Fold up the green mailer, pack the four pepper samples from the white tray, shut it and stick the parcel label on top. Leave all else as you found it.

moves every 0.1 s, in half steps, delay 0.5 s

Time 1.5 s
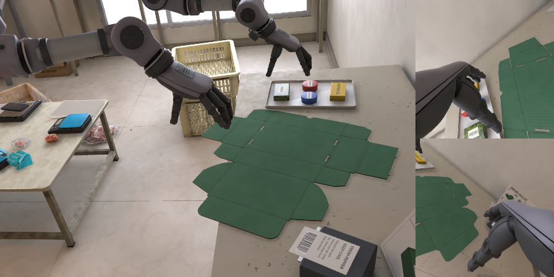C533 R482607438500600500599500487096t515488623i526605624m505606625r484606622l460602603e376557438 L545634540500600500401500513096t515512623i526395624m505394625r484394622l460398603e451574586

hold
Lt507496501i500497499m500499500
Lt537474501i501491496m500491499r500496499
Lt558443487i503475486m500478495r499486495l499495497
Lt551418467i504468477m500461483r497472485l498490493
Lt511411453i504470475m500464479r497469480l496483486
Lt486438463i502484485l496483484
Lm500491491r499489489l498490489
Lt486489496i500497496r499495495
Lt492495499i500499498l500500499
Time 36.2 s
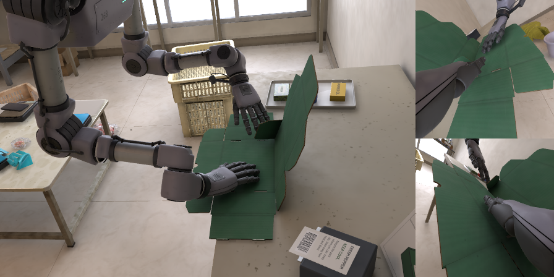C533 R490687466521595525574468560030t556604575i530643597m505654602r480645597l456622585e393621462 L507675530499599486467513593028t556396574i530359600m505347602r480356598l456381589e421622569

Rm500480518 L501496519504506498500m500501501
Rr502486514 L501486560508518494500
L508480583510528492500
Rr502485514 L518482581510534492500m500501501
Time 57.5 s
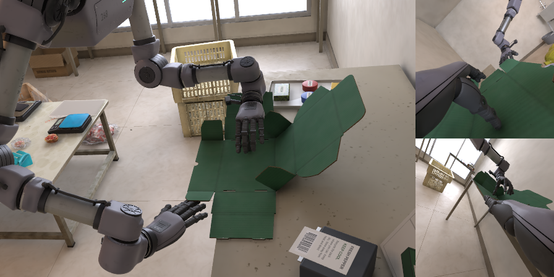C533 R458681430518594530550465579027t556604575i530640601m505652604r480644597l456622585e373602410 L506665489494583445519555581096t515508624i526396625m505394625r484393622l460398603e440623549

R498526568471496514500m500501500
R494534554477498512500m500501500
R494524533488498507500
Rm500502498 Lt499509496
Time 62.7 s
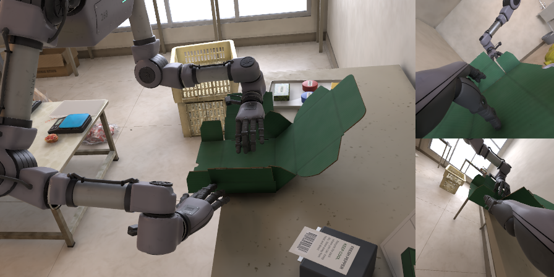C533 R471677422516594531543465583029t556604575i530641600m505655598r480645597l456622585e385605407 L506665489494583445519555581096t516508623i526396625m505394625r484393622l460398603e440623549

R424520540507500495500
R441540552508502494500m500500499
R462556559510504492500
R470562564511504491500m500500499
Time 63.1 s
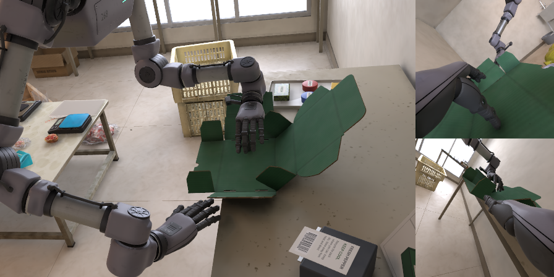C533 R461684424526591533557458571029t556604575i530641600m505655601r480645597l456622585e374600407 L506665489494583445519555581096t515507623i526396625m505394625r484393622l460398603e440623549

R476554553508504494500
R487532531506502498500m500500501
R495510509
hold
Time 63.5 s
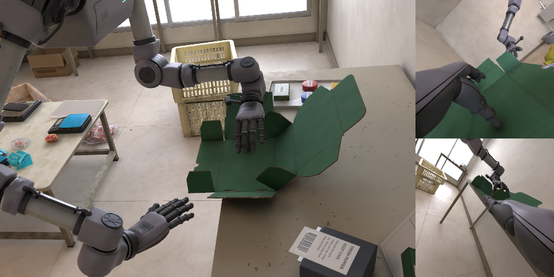C533 R446691435531587537555451568028t556604575i530641600m505653602r480645597l456622585e368601415 L506665489494583445519555581096t515507623i526396625m505394625r484393622l460398603e440623549

Lt500509497
Rm500501499
hold
R497500499m500501498
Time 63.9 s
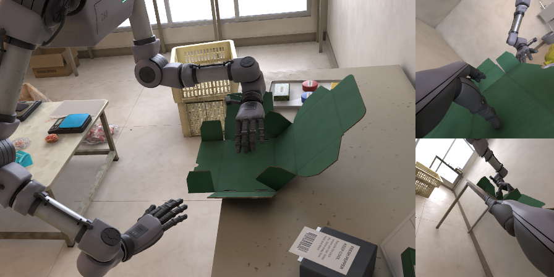C533 R443698443535585540555447564029t556604575i530641600m505654601r480645597l456622585e370607422 L506665489494583445519555581096t515507623i526396625m505394625r484393622l460398603e440623549

R497500497
hold
Rm500501498
Rm500501498
R501500502m500502497
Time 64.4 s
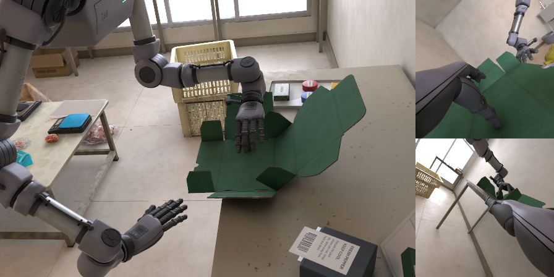C533 R443698442534585540555447564029t556604575i530641600m505655601r480645597l456622585e370607422 L506665489494583445519555581096t516507623i526396625m505394625r484393622l460398603e440623549

R512502530498504496500
R526504563496512491500m500503496 L494520500
R534506588495516489500
R535508591494516490500 L493522503
R535506590494512492500
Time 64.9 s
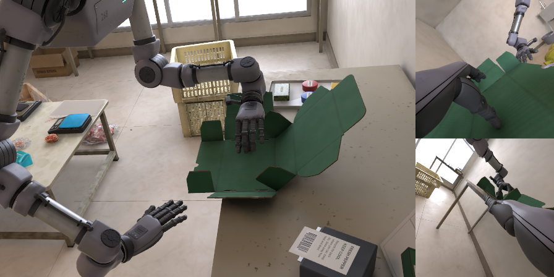C533 R443698442534585540555447564027t556604575i530641600m505651605r480645597l456622585e370607422 L506665489494583445519555581096t516507623i526396625m505394625r484393622l460398603e440623549

R533502590497510493500
R531502591 L493524503
R527500593
R527500591 L492524501
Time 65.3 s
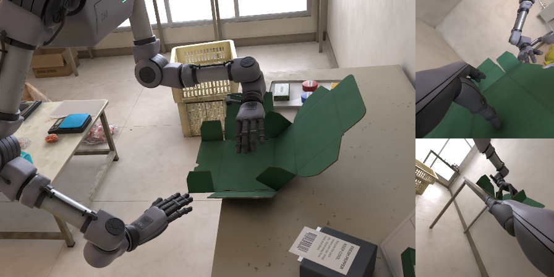C533 R449699454542584535557445561027t556604575i530641600m505651606r480645597l456622585e368610436 L506665489494583445519555581096t516508623i526396625m505394625r484393622l460398603e440623549

R525498591500500500500
R510482567498498501500 L492526501
R490462539497496503500 Lt499509497
R482450509497488503500
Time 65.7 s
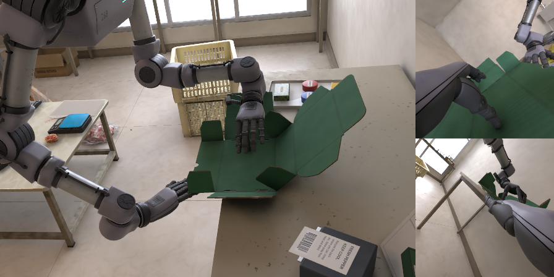C533 R457699472548582531558444559027t556604575i530641600m505651606r480645597l456622585e369613454 L506665489494583445519555581096t516507624i526396625m505394625r484393622l460398603e440623549

R492444490497476503500 Lt498510496
R508444482495468504500l500501499
R518446480494464502500
R531450485494468502500r500502498l499503496
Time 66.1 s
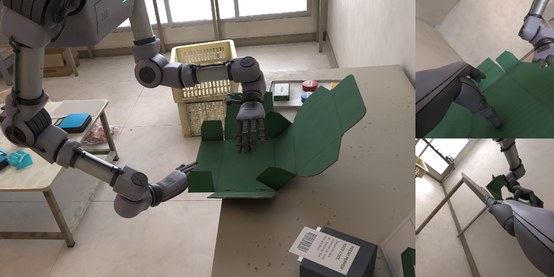C533 R460696489546583530558446561027t556604575i530641600m505651606r480644598l456622585e370612469 L507665489494584446519554582096t517506624i526396625m505394625r484393622l460398603e440623549

R542454487494476502500i500500499r500501499l499506494 L494522502
R550468490496486500500l499505495 L509520501t499509498
R553484493i500500499l498507493 L525520498
R558492493i501504495l499506493 L540518497
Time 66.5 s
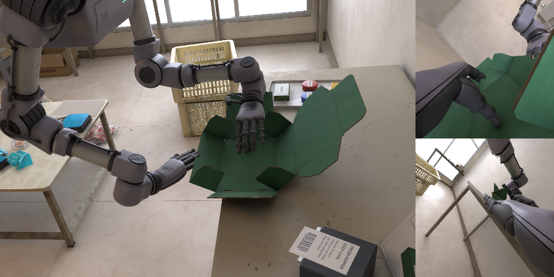C533 R459687487538586535549449571027t556604575i530641600m505651606r480644598l457617590e370612469 L506665489494584446519554582096t516506623i526396625m505394625r484393622l460398603e440623549

R558496493500500500500l498507492 L543518495
R548498495l499506492 L536518494
R535498496l499505493 L526518496t496509497
R508484499l499503496 L512518497t496507497
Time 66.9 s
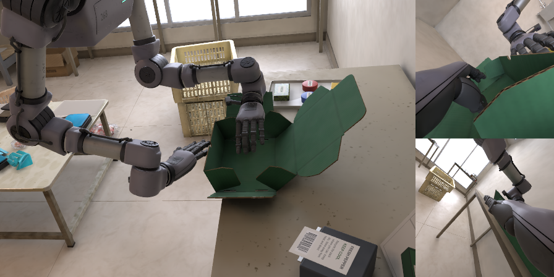C533 R468680484531588537538453580026t556604575i530638603m505651606r480645597l457618589e377616468 L509665489494584446519555582096t518506623i526396625m505394625r484393622l460398603e443623549

R484466498l499503496
R479450496
R488444492501502502500l500500501 L494516502t498500500i500501500m500501500r500501500l500501500
R498448464500504506500l501496505 L493492520498500494500t501495502i500505500m500505500r500505500l501503502
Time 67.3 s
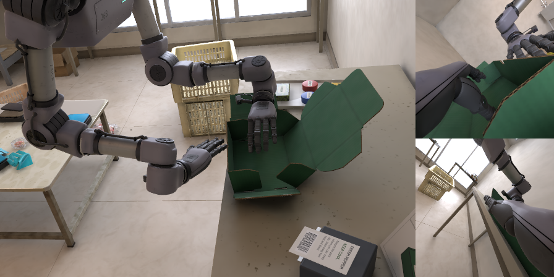C533 R477679483531588537538453580027t556604575i530640601m505651606r480645597l455624582e385619467 L517665487494584445519555582096t517509623i526396625m505394625r484393622l460398603e451622549

R502458430497508510500 L490462543502498484500t501491502i499507500m500508500r501508500l501505503
R502466406496512512500l501497504 L488438555505498476500t501489500i499509499m500510500r501510500l501506503
R506466400497512514500l500499501 L488436561508498473500t500491499i499509499m500511500r501510500l502508503
R524468406497508514500l500499501 L486450560512502471500t500491500i499510500m500511500r501511500l502508503
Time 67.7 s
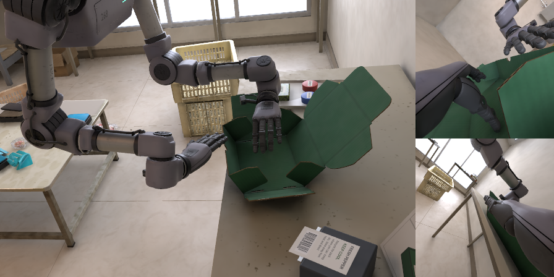C533 R475671482531588537538453580027t556604575i530640601m505651606r480645597l455627579e380617468 L518665487494583445519555581096t514510622i526396625m505394625r484393622l460398603e452622549

R545474415498502516500 L484464556513506469500t500491500i499510500m500511500r501511500l502509502
R573484440500492515500l499503496 L483474554513508469500t500489500i499510500m500511500r501511500l502509501
R595494467501482513500 L483478554513508469500t500490500m500511500r501511500l502510500
R605500492503476512500 L475482556514506471500t500496500i499505500m500505500r500505500l501504500
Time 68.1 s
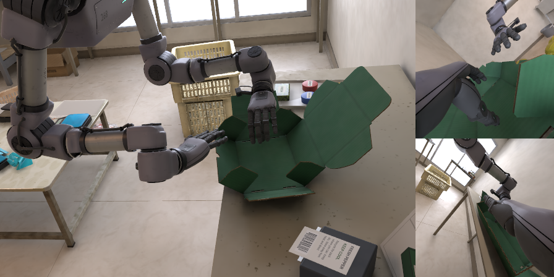C533 R475662468527590534546457578027t556604575i530640601m505651606r480645597l456621587e376616447 L516657496505586448524549584079t515499624i525406625m505403625r485403622l462405607e443624555

R611500497503474512500 L462486555513506473500t500497500i500505500m500505500r500505500l501504500
R609502496503476512500 L452496537508504482500t500497500m500505500r500505500l501505500
R607506497504482516500l500499501 L454504519503502492500i500504500
R606514495507490521500l500502497 L468506507t500496500i500503500m500504500r500504500l501504500
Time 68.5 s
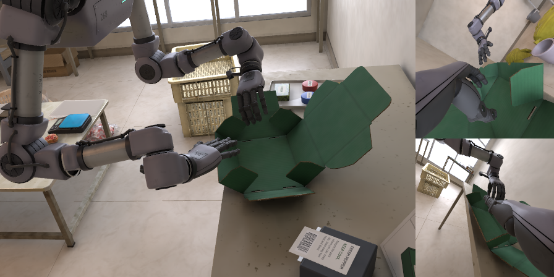C533 R488658452515593534548463580027t556604575i530640601m505651606r480645597l456620589e393619432 L513649509525587456538533587051t515486624i524420625m505419625r486419622l465419609e436624563

R609520496509500527500 L487504501t500499500i500501500m500501500
R589522496508504525500 Lt501489498i500505499m500503499
R564518498504506520500 Lt500499500i500501500m500501500
R532512498501506513500 Lt500496500i500502500m500502500
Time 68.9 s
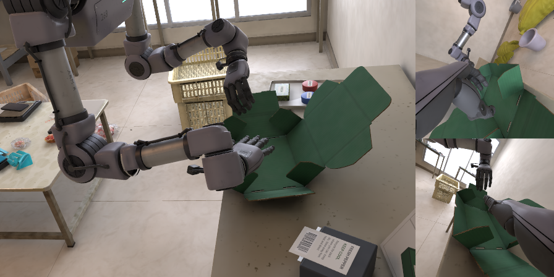C533 R507658451502593538538464585027t556604575i530640601m505651606r480645597l456620588e427620435 L506647518536585461544522587043t515483624i523424625m505425625r487424622l466424609e424622570

R511506500 Lt499504501i500499501m500499501
hold
R500502500500500500500 Lm500499500
R500502500 Lt500501500
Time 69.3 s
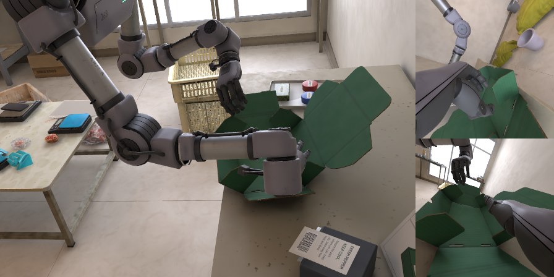C533 R526662451486589544543466584027t556604575i530640601m505651606r480645597l456620588e454611435 L504648518536585461544521587033t515476623i523428625m505428625r487427622l466427609e422622570

hold
hold
hold
hold
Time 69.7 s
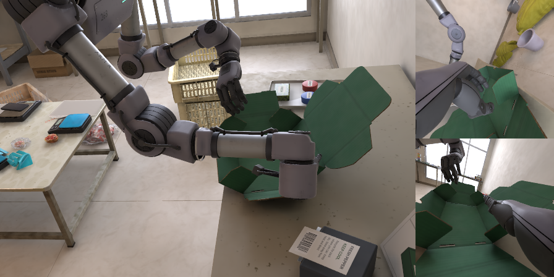C533 R528663451483588544546467583027t556604575i530640601m505651606r480645597l456620588e456609435 L504648518535585461544521587036t515479624i523428625m505428625r487427622l466427609e422622570

L500500496
hold
hold
hold
hold
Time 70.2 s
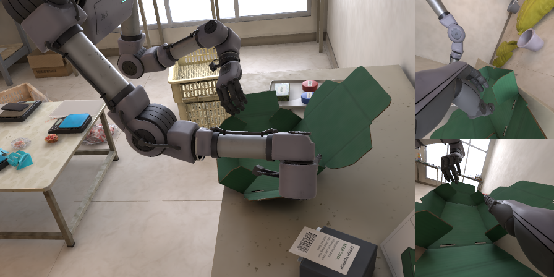C533 R528663451483588544546467583027t556604575i530640601m505651606r480645597l456620588e456609435 L504648518535585461544521587036t515479624i523428625m505428625r487427622l466427609e422622570

R503504501500496500500 L490512496501494497500t500497500i500504500m500503500r500504500l501503500
R505506502500492500500 L478524494501488497500t500495500i499505500m500505500r500505500l501505500
R506508504500488500500 L471530492501486497500i499505500r500505500
R506508504500488500500 L472528494500486496500t500496500i500504500m500504500r500504500l501504500
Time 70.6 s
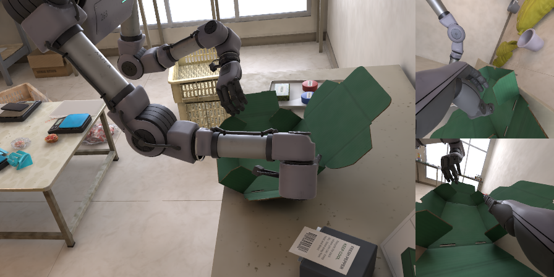C533 R528663451483588544546467583027t556604575i530640601m505651606r480645597l456620588e456609435 L504648517535585461544521587036t515479624i523428625m505428625r487427622l466427609e422622569

R509508505500488500500 L474528494500486496500m500501500
R508508503500488500500 L473528492498486496500t501489497i499506498m500503499r501506500l501506500
R508508503500490500500 L482518492499490498500t500499500i500503500m500502500r500503500l501502500
R509506505499490498500 L494506496t500498500i500504500m500504500r500505500l501505500
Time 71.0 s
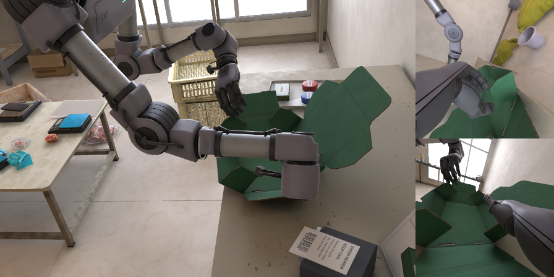C533 R529664451481588544542467584027t556604575i530640601m505651606r480645597l456620588e460606435 L501651517538585463540521589029t515476624i522432626m505431625r487431622l467430609e415621565

Lt500501502m500504501r501506500l501505500
R501502502 L504498498t500498501i500504500m500504500l501505500
R493506499 L511500500499500509500t500497500i500504500m500505500r501506500l501506500
R488510498 L522500500499500518500t500495500i500504500m500505500r501506500l501506500
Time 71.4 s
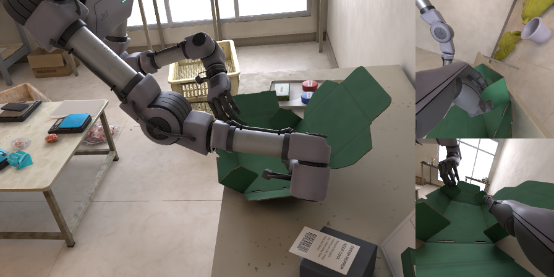C533 R530666452477588542534467588027t556604575i530640601m505651606r480645597l456620588e468600435 L495657515544583467531520593017t515468623i522438624m505435625r488437622l468436609e405618559

R485506500 L529498501500500522500t500495500i500505500m500505500r501506500l501506500
R475500502 L528498499500500522500t500496500i500505500m500505500l501505500
R466500501 L525502498498500522500t500495500i500505500m500505500
R467502503 L526504500498500522500t500499500i500505500m500505500
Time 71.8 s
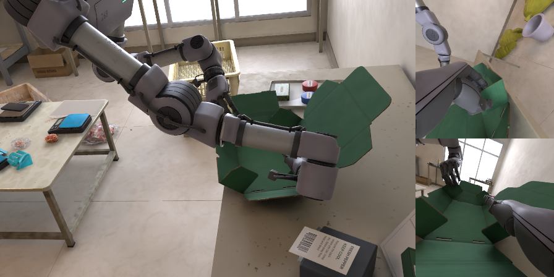C533 R530667452477588541532467589027t556604575i530640601m505651606r480645597l456620588e470598435 L496657515543584467530521593013t515468624i522441625m505439625r488443622l469441610e406618558

R471504503l499502496 L529504501500500522500t501491497i500505498m500502499r500502500l500502500
R468504502 L528506499500500522500t502479491i499512494m500504497
R464506502l499502496 L525508498498500522500t504467483i499517491m500506495
R465508504501498502500l500502496 L523510499498500522500i499518491m500508495
